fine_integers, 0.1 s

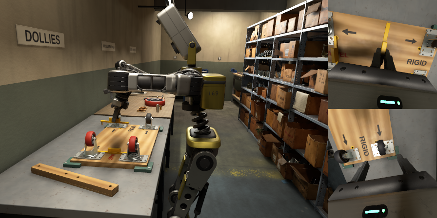R 480 -231 204, 0 31 -95, 100 -1 0, 80. L 432 36 134, 31 -3 -95, -10 -100 0, 11. Base. Camera 98 1209 470, 6 -97 -22, -100 -7 3
47968,-23058,20438,-20566,-20465,-3318,7978,43185,3647,13426,30840,-1492,4940,1123,0,0,0

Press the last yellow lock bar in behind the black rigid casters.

47979,-23054,20562,-20565,-20459,-3331,7978,41314,-1294,12707,30900,-1077,4948,23,12,-7,-4
